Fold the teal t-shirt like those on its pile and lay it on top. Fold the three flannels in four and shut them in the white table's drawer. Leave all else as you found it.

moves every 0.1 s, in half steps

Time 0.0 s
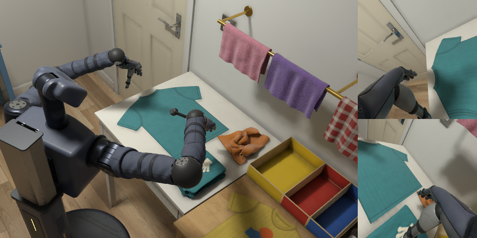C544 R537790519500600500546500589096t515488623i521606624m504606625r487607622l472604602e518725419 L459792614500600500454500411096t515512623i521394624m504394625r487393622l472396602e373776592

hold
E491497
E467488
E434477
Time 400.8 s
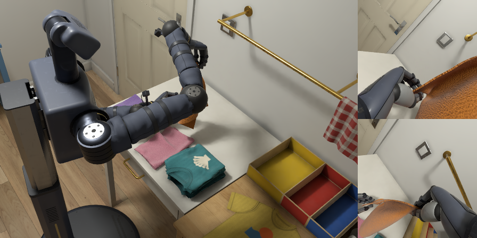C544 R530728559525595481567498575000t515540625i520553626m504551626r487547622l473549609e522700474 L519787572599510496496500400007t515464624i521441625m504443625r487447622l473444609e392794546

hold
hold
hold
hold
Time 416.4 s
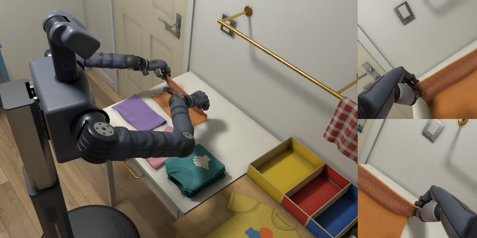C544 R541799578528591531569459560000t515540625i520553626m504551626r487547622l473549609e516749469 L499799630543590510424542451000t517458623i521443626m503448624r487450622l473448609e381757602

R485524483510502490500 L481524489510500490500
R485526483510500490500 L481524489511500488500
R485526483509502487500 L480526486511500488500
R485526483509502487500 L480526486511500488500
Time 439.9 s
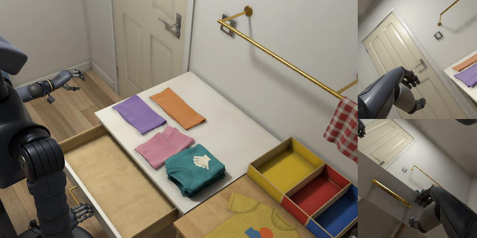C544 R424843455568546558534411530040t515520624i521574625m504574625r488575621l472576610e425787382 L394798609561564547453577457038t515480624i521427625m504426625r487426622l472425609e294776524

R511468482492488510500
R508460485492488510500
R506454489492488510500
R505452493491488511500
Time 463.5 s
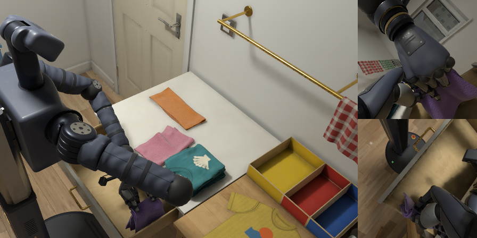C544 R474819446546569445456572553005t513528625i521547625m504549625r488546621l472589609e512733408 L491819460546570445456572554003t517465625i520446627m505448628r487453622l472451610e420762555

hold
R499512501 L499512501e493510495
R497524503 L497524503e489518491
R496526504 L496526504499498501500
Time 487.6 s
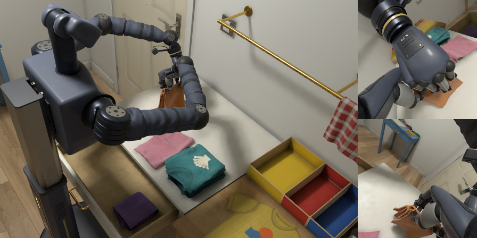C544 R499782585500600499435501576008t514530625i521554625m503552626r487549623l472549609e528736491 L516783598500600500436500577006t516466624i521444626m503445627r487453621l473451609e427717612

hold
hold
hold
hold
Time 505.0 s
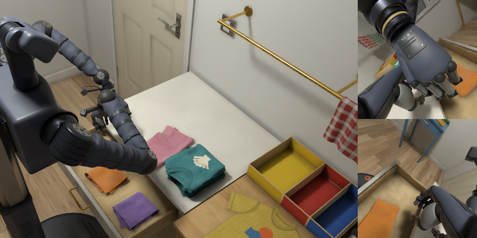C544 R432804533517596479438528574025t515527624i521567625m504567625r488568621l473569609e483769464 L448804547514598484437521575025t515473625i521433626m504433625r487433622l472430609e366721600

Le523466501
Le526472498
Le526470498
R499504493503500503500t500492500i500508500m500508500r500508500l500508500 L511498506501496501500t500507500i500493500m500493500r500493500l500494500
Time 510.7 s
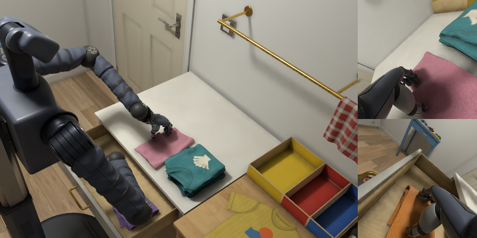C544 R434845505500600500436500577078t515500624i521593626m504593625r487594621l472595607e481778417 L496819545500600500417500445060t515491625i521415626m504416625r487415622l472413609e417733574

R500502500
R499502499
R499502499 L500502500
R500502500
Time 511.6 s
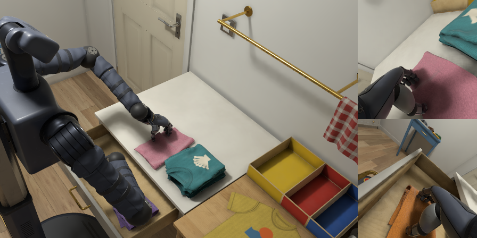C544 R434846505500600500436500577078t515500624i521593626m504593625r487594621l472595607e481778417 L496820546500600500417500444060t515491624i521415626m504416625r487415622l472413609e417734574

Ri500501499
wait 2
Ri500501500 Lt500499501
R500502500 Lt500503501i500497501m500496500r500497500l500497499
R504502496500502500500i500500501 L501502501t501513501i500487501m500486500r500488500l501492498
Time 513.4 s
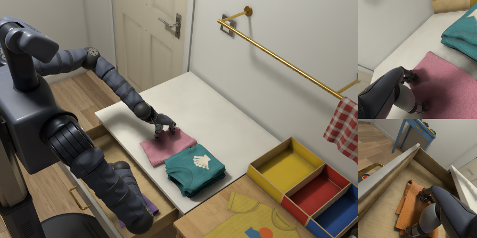C544 R441847497500600501443499582079t515500624i521593626m504594625r487594621l472595607e483774407 L500820547500600500417500445071t515491626i521406627m504404626r487404622l472404606e419734572

R513502488499504501500 Li500498499r500503500l500502501
R507502493 Lt501505499i500498499
Lt501504499
Lr500501500
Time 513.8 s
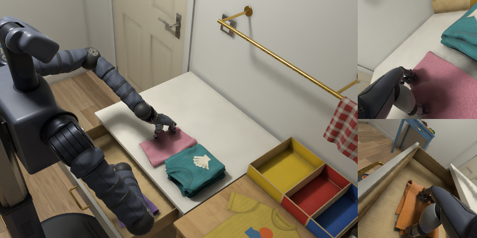C544 R443847495499600500444499583079t515500624i521593626m504594625r487594621l472595607e483773406 L500820547500600500417500444078t515497625i521404626m504404625r487407622l473406607e419734572

Lm500501500r500502500l500501500
hold
Rm501499501 Lt500501500l500501500
R500502500 L499504499501500499500
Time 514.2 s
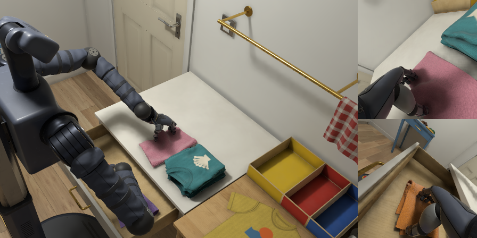C544 R443847495499600500444499583079t515500624i521593626m504594626r487594621l472595607e483773406 L500820547500600500417500445079t515498625i521404626m504404625r487409622l473407608e419734572

R500504500 L499504499503500494500
Ri500499499m500499500 L499504499505500493500t500501500
R501502499 L499504499506500495500
R504502496
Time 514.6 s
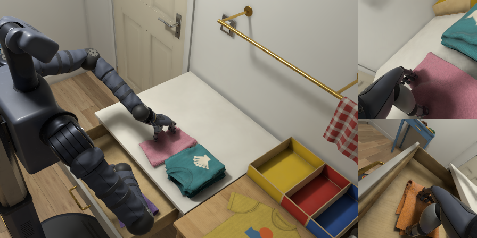C544 R443848495499600500444499583078t515500624i521593625m504593626r487594621l472595607e483773406 L500820547504600504417506445079t514498625i521403626m504405625r487409622l473408608e419735572

R505504493499500499500
R506504492i500500501
R506502492m499499499
R504502496
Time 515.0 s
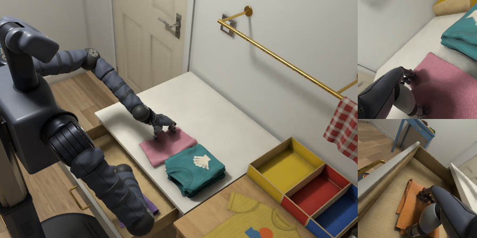C544 R444848494500600500444500583079t515500624i521594625m504594625r487594621l472595607e484772405 L500820547504600504417505445079t514498625i521403626m504405625r487409622l473408608e419735572

hold
hold
R501502499i500499500 Lt501501500l500502501
R504502496i500498500 L497506500t501504500i500498500m500497500r500496500l500499500
R509504492m500499501 Lt501510499i500494499m500492500r500491500l500493497
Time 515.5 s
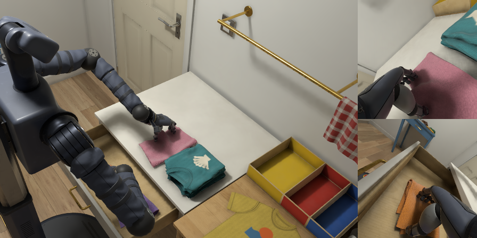C544 R445848493500600500444500583078t515500624i521593625m504593625r487594621l472595607e484772404 L500820547504600504417505445082t515499625i521401626m504403626r487406622l473407608e419735572

R510504491 Lt501513499i500492499m500490500r500487500l499488494
R509504489 Lt500512498m500492500r500492500l499490495
R509504489 L496506498t501509498r500494500
R511504488
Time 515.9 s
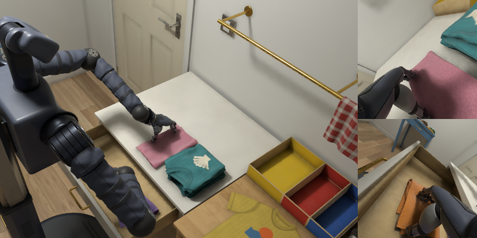C544 R446848491499600501444499583079t515500624i521594625m504594625r487594621l472595607e485770403 L500820547504600504417505445096t515512623i521396625m504394626r487394622l472396602e418735572

R511504488m500498500 Lt501504499
R509504489
R511504488
R511506488i499498501 L496504498
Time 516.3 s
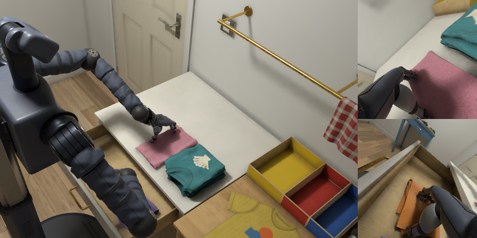C544 R448848489499600501444499583078t515500624i521594625m504593625r487594621l472595607e486768401 L500820547504600504417505445096t515514622i521396625m504394626r487393622l472396602e418735572

Lt501500500
L499504499m501500499
R503504497i500498500r500499500
Lt500499500
Ri500498500m501498500
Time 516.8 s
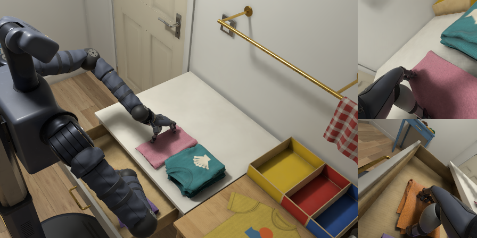C544 R449848489499600501444499583079t515500624i521594626m504594625r487594621l472595607e486768401 L499820547504600504417505445096t515514622i521396625m504394625r487393622l472396602e418735572

hold
R501500499 L499504501t500499501m500500501
R501478499 L493504507
R501452499 L487504515
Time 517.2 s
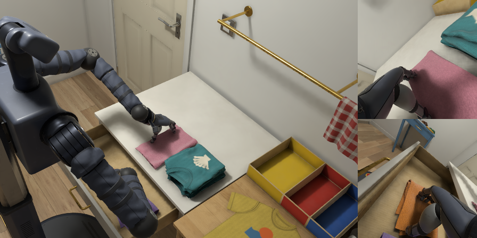C544 R449845488500600500444500583077t515500624i521592626m505592625r487594621l472595607e486767400 L499820547504600503417505445096t517513623i521396625m505394626r487393622l472396602e418735573

R500440500i500499500 L482506522t499498501m499500500
R500440503i500501500m499501500 L480506523
R501442501 L480506523t497497500
R499446501 L482506525t496498500
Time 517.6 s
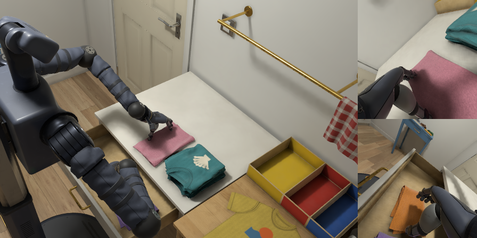C544 R449834488500600500444500583078t515500624i521593626m504593625r487594621l472595607e489763398 L495821551504600503417505445096t518513623i521396625m504394625r487393622l472396602e414735577

R500452500m500501500 L482506525e482496516
R501456501500502500500 L482506525t496498501e484494515
R503460503500510500500 L480506526e482496516
R505464506500520500500 L479506524t496497501e482496516
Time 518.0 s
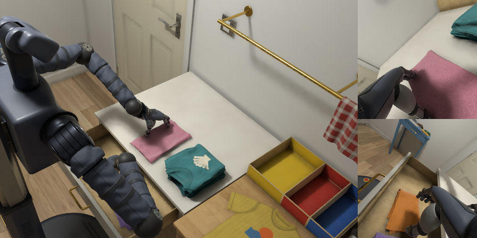C544 R449823488500600500449500586078t515500624i521593626m504593625r487594621l472595607e490760396 L491821556504600503417505444096t516513623i521396625m504394625r487393622l472396602e411734580

R509466510500526500500 L479506524501500499500m500499499
R516466515500526500500 L479506524
R522468521499526501500 L479506527
R527468524500526500500 L479506527
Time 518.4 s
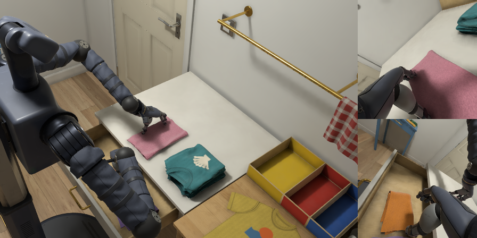C544 R453816492499600500467500594078t515500624i521593626m504593625r487594621l472595607e489760395 L487820561504600503417505444096t515512623i521396625m504393625r487393622l472396602e407733583

R531470528500526500500 L479506527m500501501
R537472532499524499500 L479506527
R542474535499524499500 L479506527
R544476536500526500500 L479506527t498497500
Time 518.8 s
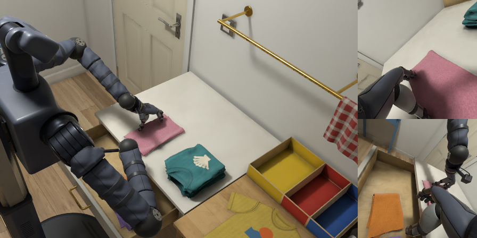C544 R461809499500600500486500599078t515500624i521593626m504593625r487594621l472595607e490762398 L483820566504600503417505444096t515512623i521396625m504394625r487393622l472396602e402732586

R546480539500526500500 L479506527e480494513
R547482543500526500500 L477506529e480492513
R552484545500526500500 L477506529
R550486544499524499500 L477506526
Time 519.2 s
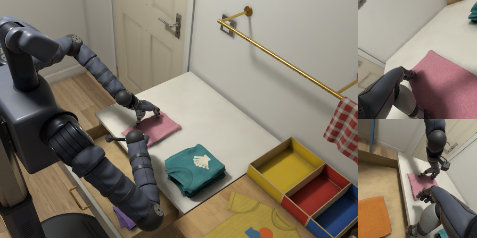C544 R471806507499600500503500600078t515500624i521593626m504593625r487594621l472595607e491765405 L480820570504600503417505444096t515511623i521396625m504394625r487393622l472396602e398730589

R530492527499514499500 L484506518
R511498509 Lt498498501
L497506503
hold
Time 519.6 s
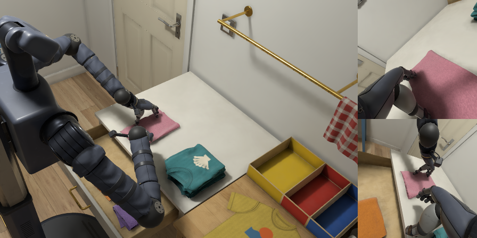C544 R475805510500600499509501600078t515500624i521593626m504593625r487594621l472595607e491766409 L478820572504600503417505444096t515510624i521396625m504394625r487393622l472396602e396730590

Lt498498500
hold
Rt500496500i500506499m500502500r500501500
Rt500485497i500518494m500511497r500506499l500502499 Lt498498500
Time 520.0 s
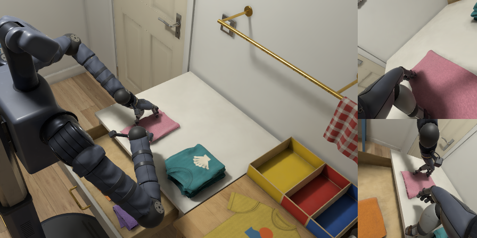C544 R475805510500600499509501600084t515497624i521597625m504595625r487594621l472595607e491766409 L478820572504600503417505444096t515510623i521396625m504394625r487393622l472396602e396730590

Rt498475492i500526489m500519494r500514496l499510495
Rt500471485i500524487m500527488r500526490l499518489 Lt498497500
Rt501479485i500519487m500525486r500527487l498522483
Rt500490491m500516490l498519482
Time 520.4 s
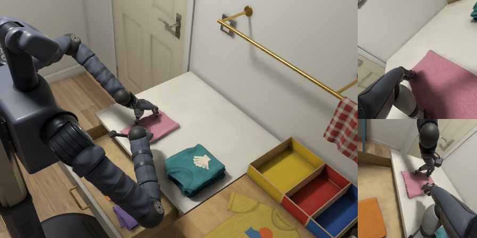C544 R475805510500600499509501600096t515466609i521626609m504626611r487623610l471616594e491766409 L478820572504600503417505444096t515509623i521396625m504394625r487393622l472396602e396730590

Rt500496496m500508495r500511493
Rt500499498r500505496
hold
Rr500501499l499503496
Lt499495503i500502501m500502500r500502500l500501501
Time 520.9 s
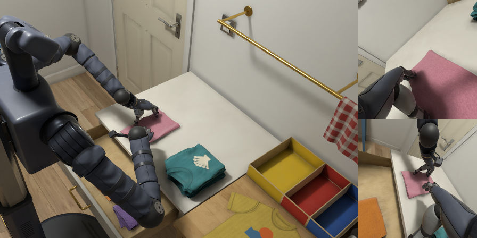C544 R475805510500600499509501600096t515464606i521629607m504631609r487630605l470622587e491766409 L478821572504600503417505444096t515510623i521396625m504394625r487393622l472396602e396730590

R505500514500508500500 L498498504t500482503i500510501m500510500r500510500l501507504
R511498533500516500500 L498486504t500483502i500511501m500512500r500511500l501509504
R515498543500522500500 L500476506t500488500i500510500m500512500r500511500l501509504
R516498545501524499500 L498472507t500495499i500509499m500512500r500511500l500507503
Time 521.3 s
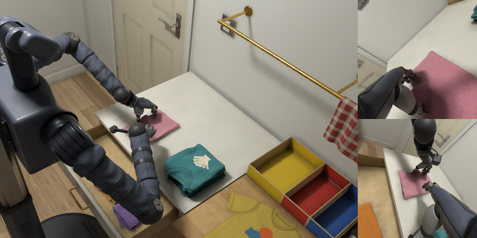C544 R476805514500600499517501599096t515464606i521629607m504631609r487631605l470623586e490769415 L478818573504600504417505444074t515495625i521407626m504404625r487404622l473404606e395728591

R513498545501524499500 L497472506t500497500i500503500m500503500r500507500l500506503
R512498543501522499500 L496474504t500498500i500499500m500501500r500502500l500507502e495476507
R509500543500522500500 L494476505500512500500t500497500i500501500m500501500r500506500l500507501
R509502543500520500500 L490478509501526501500t501490500i500507500m500504500r500502500l499500500
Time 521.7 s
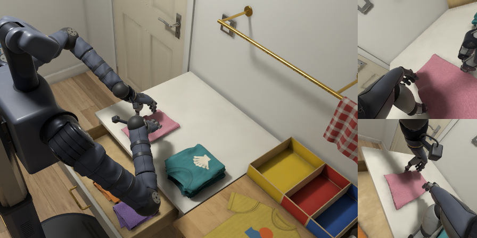C544 R479805525500600500536500593096t515464606i521629607m504631609r487631605l470623586e487774425 L477812574505600504415506447065t515491625i521411626m504411625r487413622l473416611e393724593

R509502546500520500500 L481480512500532503500t501483498i500511499m500506499l499496499
R509504546501520499500 L477480513499534501500t500504500i501500500m500502500
R508506544501520499500 L469480517499536501500l499496499
R508506544500518500500 L462480518499536501500
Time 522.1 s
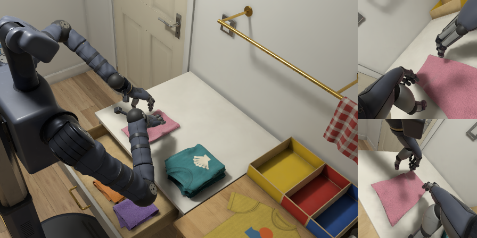C544 R481806535500600500550500587096t515464606i521629607m504631609r487631605l470623586e484777436 L472808577504600503405505471058t515488625i521416626m504415625r487414622l472413610e385717597

R506508546500518500500e488502552 L458482522500536503500i500499500l500497499
R506508546501520499500e493502528 L452484525500536503500l500498499e453462510
R505510547501520499500e482504551 L445484526498536504500e451462509
R503512548499520499500 L438486527498534504500e464446502
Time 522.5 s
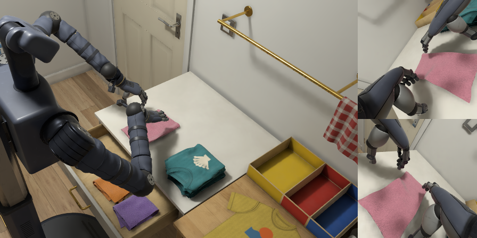C544 R483808545500600501562500579096t515464606i521629607m504631609r487631605l470623586e481777447 L461804582502600501400502497062t515492625i521415626m504415625r487414622l473412610e374708599

R501510537499516499500 L451488523499528501500l499498499e486440496
R502506523500510500500 L467492517500518500500l499498499e500454494
R502504514500506500500 L477496513501512501500l499498499e497476497
R502504514501506499500 L480496510500510503500e480494502
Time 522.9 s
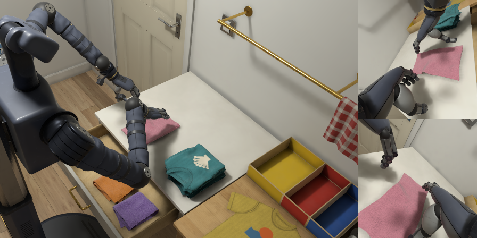C544 R483809551500600499568501573096t515464606i521629607m504631609r487631605l470623586e477777455 L453802586503600501401502512062t515492625i521415626m504415625r487414622l473414610e371699598

R501504513501506499500 L480498510499510501500e467512505
R499504514500506500500 L477498510500512500500
R500506521500508500500 L468496513501516501500
R501512534500514500500 L445494523500524503500
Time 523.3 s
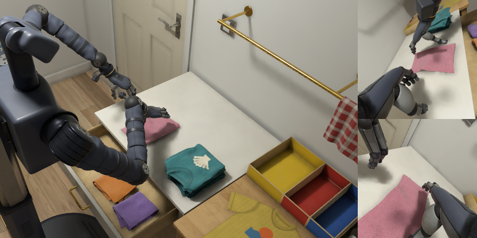C544 R483810554500600500572500570096t515464606i521629607m504631609r487631605l470623586e476777459 L448802588502600500402502520062t515492625i521415626m504415625r487414622l473415610e361705600

R500512535500514500500 L439492528499528501500
R498506521500508500500 L462494518
L490498504500506500500
hold
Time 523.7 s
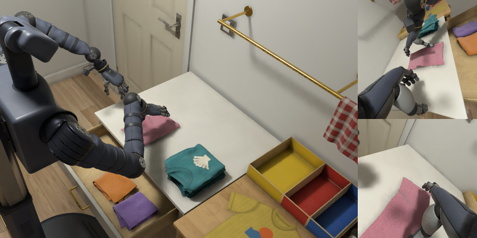C544 R483812560500600500577500564096t515464606i521629607m504631609r487631605l470623586e473776464 L439800592501600499406501534062t515492625i521415626m504415625r487414622l473415610e349712599

hold
hold
hold
R497500503 L497500503
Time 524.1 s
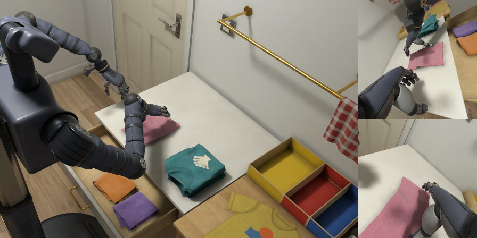C544 R483812560500600500577500564096t515464606i521629607m504631609r487631605l470623586e473776464 L439800592501600500406501534062t515492625i521415626m504415625r487414622l473415610e349712599

L499500501
hold
hold
hold
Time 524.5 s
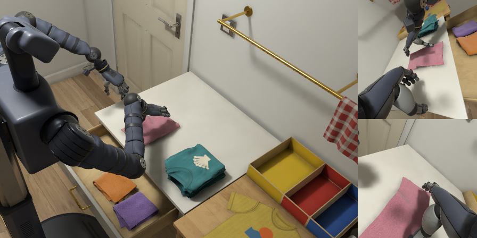C544 R483812560500600500577500564096t515464606i521629607m504631609r487631605l470623586e473776464 L439800592501600500406501534062t515492625i521415626m504415625r487414622l473415610e349712599

R500514500
R500528500
R499534501 L500500500
R499534501
